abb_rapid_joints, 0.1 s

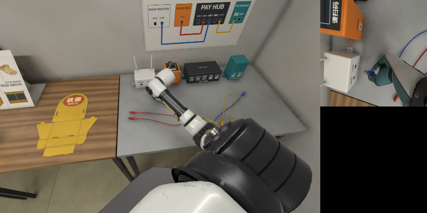R joints 10 29 96 23 -79 154, 522 -419 53, 83 23 -51, -38 -45 -81, 2, tips 17 35 125, 16 59 125, 6 44 66, -10 42 59, -22 41 54. Torso joints 387. Base. Head -43 52. Camera 54 -55 662, 44 -42 -79, -68 -74 1
MoveAbsJ [10.4,28.8,96.0,23.0,-79.2,153.8], vmax, fine, tool0;
g_MoveTo 1.7;
Set_thumb [16.7,35.0,124.7];
Set_index [15.7,59.1,125.2];
Set_middle [6.5,44.3,66.4];
Set_ring [-10.3,41.7,59.3];
Set_little [-21.6,40.8,53.6];
Set_torso [386.8];
Set_base [0.0,0.0,0.0];
Set_head [-42.7,51.6];

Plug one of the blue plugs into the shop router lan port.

MoveAbsJ [6.6,35.8,93.4,40.2,-64.9,155.4], vmax, fine, tool0;
g_MoveTo 0.3;
Set_thumb [17.7,41.1,122.6];
Set_index [16.7,52.5,123.4];
Set_middle [6.5,44.3,65.4];
Set_ring [-10.3,42.7,58.3];
Set_little [-21.1,40.9,53.1];
Set_base [0.0,-0.2,0.0];
